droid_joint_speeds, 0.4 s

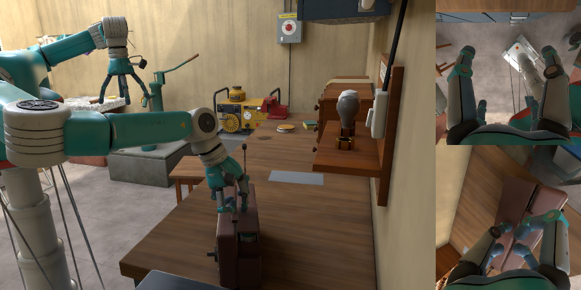R joints 38 76 -43 87 64 -65 -103, 519 -550 1020, 37 -19 -91, -51 78 -37, 6, tips 0 0 123, 19 0 91, 0 19 91, -19 0 91. L joints 107 21 -72 91 -73 91 3, 351 -49 1215, 0 0 -100, 0 -100 0, 126, tips 0 73 123, 73 0 123, 0 -73 123, -73 0 123. Torso joints 582. Camera 238 -1133 1386, 35 88 -32, 92 -38 -5

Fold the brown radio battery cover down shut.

[-0.02, 0.01, 0.00, 0.02, -0.01, 0.02, 0.02, 0.95, 0.000, 0.002, 0.002, 0.000, 0.000, 0.000, 0.000, 0.000, 0.000, 0.000, 0.000, 0.000, 0.00, 0.00, 0.00, 0.00, 0.00, 0.00, 0.00, 0.00, 0.000, 0.000, 0.000, 0.000, 0.000, 0.000, 0.000, 0.000, 0.000, 0.000, 0.000, 0.000, 0.000]
